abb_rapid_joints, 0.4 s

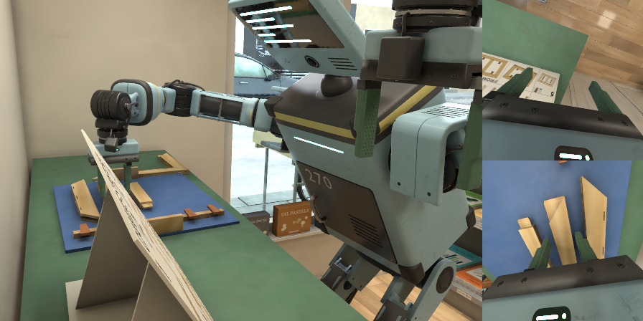R joints 130 46 -95 90 -83 92 -44, 564 -276 54, 0 0 -100, 100 -4 0, 48. L joints 22 133 21 88 133 -98 13, 434 441 295, 0 0 -100, 0 100 0, 110. Torso joints 358. Base. Camera 773 693 388, -49 -84 -25, -87 49 4
T_ROB_R: MoveAbsJ [130.4,45.6,-95.3,90.2,-83.3,91.8,-43.7], vmax, fine, tool0;
T_ROB_R: g_MoveTo 47.6;
T_ROB_L: MoveAbsJ [22.0,133.3,21.2,87.9,132.9,-98.3,13.0], vmax, fine, tool0;
T_ROB_L: g_MoveTo 110.0;
Set_torso [357.9];
Set_base [0.0,0.0,0.0];

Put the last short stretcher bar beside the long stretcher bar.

T_ROB_R: MoveAbsJ [128.8,45.8,-95.7,90.5,-84.4,90.3,-43.0], vmax, fine, tool0;
Set_base [0.0,-0.1,0.0];
